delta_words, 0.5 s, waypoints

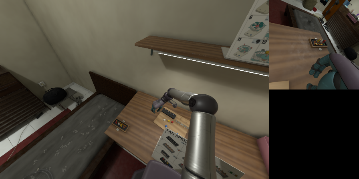R 202 730 472, 0 100 0, -97 0 -26, 20, tips 15 29 124, 23 64 126, 7 64 125, -10 40 66, -21 39 60. Base. Camera 895, 0 69 73, 100 0 0

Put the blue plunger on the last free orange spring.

R right 155 down 17 near 33 cw 9 close 1t500500500i500500500m500500500r500500499l500500500 B500500500
